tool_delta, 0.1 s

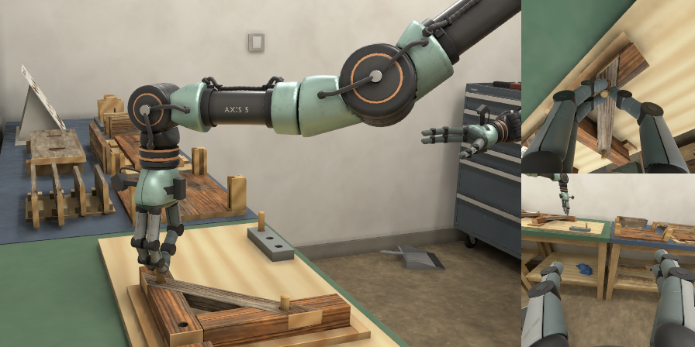R 474 307 1565, -92 16 -36, -39 -14 91, 126, tips 0 -75 146, 12 74 147, -12 74 147. L -149 360 898, -1 100 -3, 43 3 90, 1, tips 0 9 146, 12 -9 147, -12 -10 147. Base. Camera 1304, 0 24 97, 100 -1 0

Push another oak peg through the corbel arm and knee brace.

R500500500500500500500 L500500506500500500499t500496498i500502499m500505498 B500500500
